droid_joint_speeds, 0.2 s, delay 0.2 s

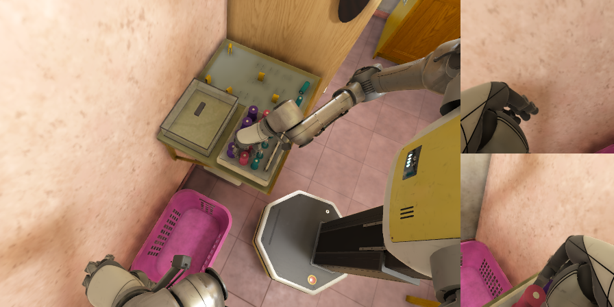R joints 9 33 -51 121 10 -63 43, 468 -91 112, -5 15 -99, 92 40 2, 13, tips 15 31 134, 17 71 135, 7 48 68, -11 47 60. L joints 24 50 -11 130 41 -98 41, 579 345 380, 0 0 -100, -100 0 0, 104, tips 9 10 133, 25 -112 135, 6 -113 135, -11 -113 131. Torso joints 910. Base. Camera 426 245 950, 10 -36 -93, -93 -35 3

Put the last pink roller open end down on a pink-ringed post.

[0.02, 0.01, 0.01, 0.08, 0.03, -0.08, 0.01, 0.85, 0.000, 0.000, 0.000, -0.002, 0.005, 0.000, 0.000, 0.000, 0.000, 0.000, 0.000, 0.000, 0.00, 0.00, 0.00, 0.00, 0.00, 0.00, 0.00, 0.00, 0.000, 0.000, 0.000, 0.000, 0.000, 0.000, 0.000, 0.000, 0.000, 0.000, 0.000, 0.000, 0.000, 0.000, 0.000, 0.00]
